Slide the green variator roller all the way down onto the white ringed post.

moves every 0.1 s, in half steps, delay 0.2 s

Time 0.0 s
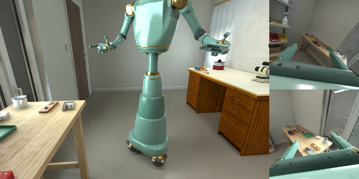C518 R414508561439508421423473558110e467478669 L607508453429507430430481569110e637481560

hold
B501500499
B504502495
B507503490
B511505485
B515507481
B519508476
B522509471
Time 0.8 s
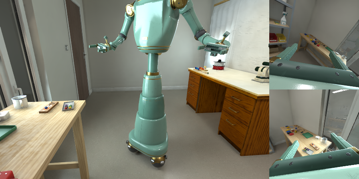C518 R412508562437507423424473560110e468478668 L603508448428507431431481570110e636481554

B526511466
B529512462
B532513459
B534514456
B537515453
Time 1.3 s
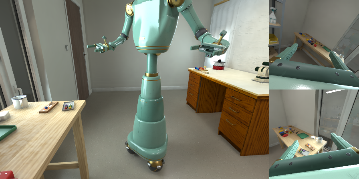C518 R406508565429507430431473567110e473478664 L583508431421507440440481577110e627481532

B539515450
B541515448
B542516446
B542517446
B542517445
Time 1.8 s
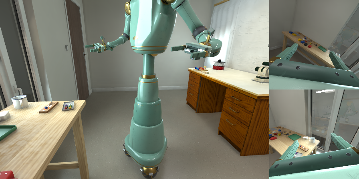C518 R398508569419507442443473577110e480478656 L552508409412507453452481586110e609481500

B543517445
B543517445
B543516446
B541516447
B540516449
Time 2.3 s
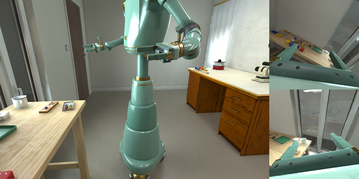C518 R387508577408507461461473588110e486478645 L503508388404507473472481594110e581481467

B538515451
B536514454
B534514456
B531513460
B528511464
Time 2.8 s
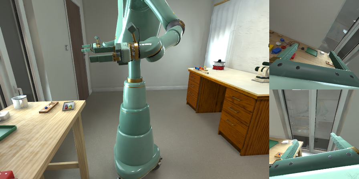C518 R379508585403508478477473593110e489478635 L459508379401507491489481598110e550481442

B525510468
B522509472
B518508476
B514506481
B511505486
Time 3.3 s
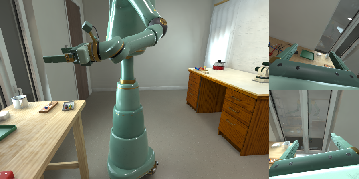C518 R375508592401508491489473596110e490478627 L428508377400507503502481598110e527481428

B507503492
hold
hold
hold
L497502512501498502500
